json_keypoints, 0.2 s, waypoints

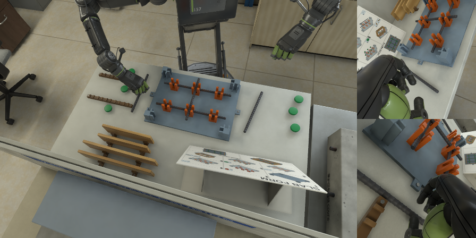R 373 -374 19, 14 -6 -99, 36 93 0, 13, tips 18 27 106, 17 67 108, 7 43 74, -10 40 66, -22 39 59. L 404 253 195, 0 0 -100, -49 87 0, 12, tips 17 -28 106, 17 -67 108, 6 -44 74, -10 -40 66, -22 -39 59. Base. Camera 995 -144 916, -45 -5 -89, 8 99 -9
{"right": {"points": [355.5, -367.5, 137.5, 366.8, -389.4, 19.0, 378.5, -358.7, 19.0], "thumb": [17.6, 27.2, 106.3], "index": [17.4, 66.9, 107.8], "middle": [6.6, 43.2, 73.7], "ring": [-9.7, 40.4, 65.7], "little": [-21.6, 38.7, 59.0]}, "left": {"points": [403.7, 252.8, 314.6, 396.4, 267.6, 194.6, 412.2, 239.2, 194.5], "thumb": [17.3, -27.6, 106.4], "index": [17.3, -66.6, 107.9], "middle": [6.0, -43.5, 74.2], "ring": [-9.7, -40.3, 65.8], "little": [-21.6, -38.7, 59.5]}, "base": [0.0, 0.0, 0.000]}

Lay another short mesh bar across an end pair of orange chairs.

{"right": {"points": [355.4, -367.3, 120.6, 368.4, -384.9, 2.1, 376.8, -362.8, 2.0], "thumb": [17.6, 33.3, 104.7], "index": [18.4, 60.8, 106.2], "middle": [6.6, 43.4, 73.4], "ring": [-9.7, 40.5, 65.3], "little": [-21.4, 38.8, 59.1]}, "left": {"points": [403.9, 252.6, 314.6, 396.6, 267.4, 194.6, 412.4, 238.9, 194.5], "thumb": [17.3, -27.3, 106.2], "index": [17.2, -66.4, 107.9], "middle": [6.0, -43.7, 74.5], "ring": [-9.8, -41.1, 65.1], "little": [-21.4, -38.7, 59.6]}, "base": [0.1, 0.0, 0.000]}
